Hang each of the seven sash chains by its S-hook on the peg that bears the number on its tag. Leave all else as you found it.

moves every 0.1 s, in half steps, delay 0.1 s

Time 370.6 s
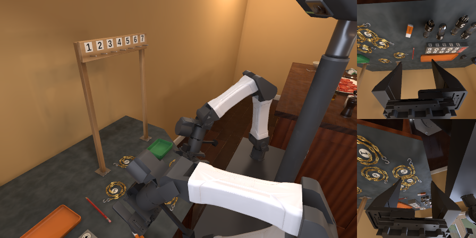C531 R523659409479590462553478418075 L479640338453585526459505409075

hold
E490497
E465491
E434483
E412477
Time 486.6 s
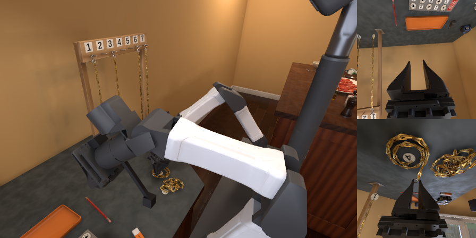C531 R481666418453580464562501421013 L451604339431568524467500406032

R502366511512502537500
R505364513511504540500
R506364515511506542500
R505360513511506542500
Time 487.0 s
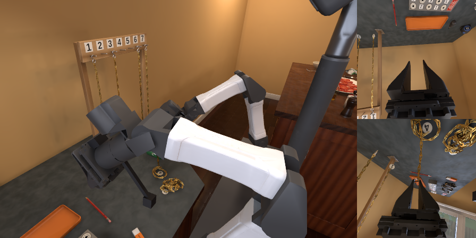C531 R482639421432567471556523421013 L451604339431568524467500406032

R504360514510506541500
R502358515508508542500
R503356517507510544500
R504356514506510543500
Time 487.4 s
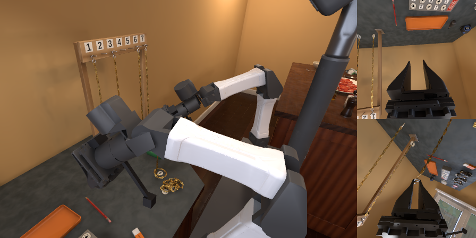C531 R482612423414547479543541420013 L451604339431568524467500406032

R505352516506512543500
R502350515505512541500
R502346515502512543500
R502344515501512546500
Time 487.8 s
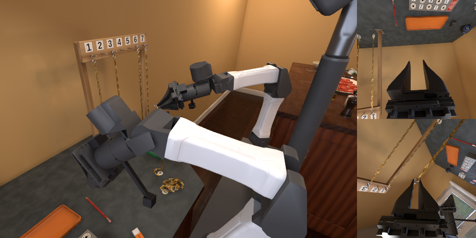C531 R482585426404523487524553418013 L451604339431568524467500406032

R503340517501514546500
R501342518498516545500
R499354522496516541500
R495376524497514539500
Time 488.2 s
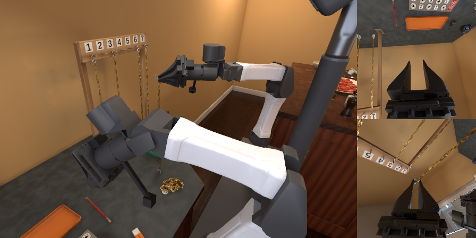C531 R482558430400496497500555417013 L451604339431568524467500406032

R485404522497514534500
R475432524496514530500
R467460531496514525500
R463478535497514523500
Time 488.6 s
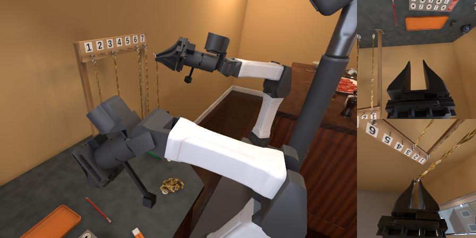C531 R479545434402479505484552416013 L451604339431568524467500406032

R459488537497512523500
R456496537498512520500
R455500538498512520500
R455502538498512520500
